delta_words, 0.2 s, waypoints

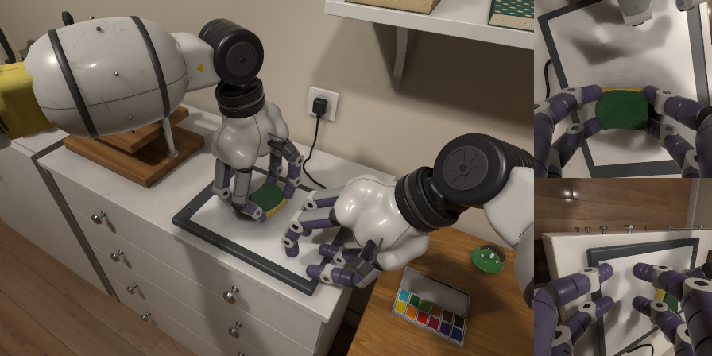R 94 529 397, -50 82 29, -71 -57 42, 29, tips 29 -27 234, 29 27 234, -29 27 234, -29 -28 235. L 1 530 542, 17 98 4, -70 15 -70, 61, tips 30 41 235, 29 -45 235, -29 -47 235, -29 45 235. Camera 585, 1 66 75, 100 -1 0

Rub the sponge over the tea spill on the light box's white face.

R down 5 tipaway 0 open 8t500492502i500501500m500501500r500498501 L left 10 down 1 near 3 tipaway 0 close 15t500497499i500504499m500504499r500497499
